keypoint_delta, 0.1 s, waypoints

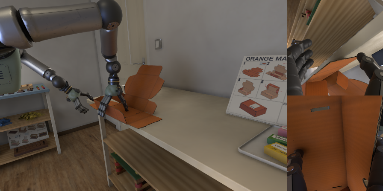R -180 301 904, -8 99 -6, -81 -10 -58, 126, tips 0 -76 145, 23 74 147, 0 74 147, -23 74 146. L -397 327 1150, 66 74 17, 28 -44 85, 91, tips 0 55 145, 23 -54 147, 0 -54 147, -23 -54 146. Base. Camera 326, -2 24 97, 100 7 0

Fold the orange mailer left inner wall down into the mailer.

R501504500487502491504497502t500505502i500499500m500500500r500499501 L501500501498503495500498503t500500500i500500500m500500500r500501500 B500501500
